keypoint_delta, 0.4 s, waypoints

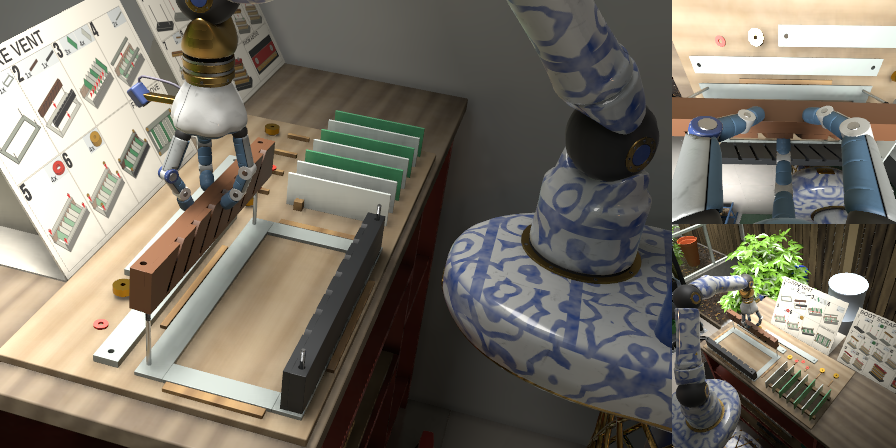R -106 549 974, 3 100 -2, 71 -1 70, 42, tips 0 -33 146, 27 17 147, -19 10 149. Camera 707, 5 51 86, 100 -9 0

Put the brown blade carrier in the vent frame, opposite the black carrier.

R498505501517501511495499491t500503499i494502499m511493495
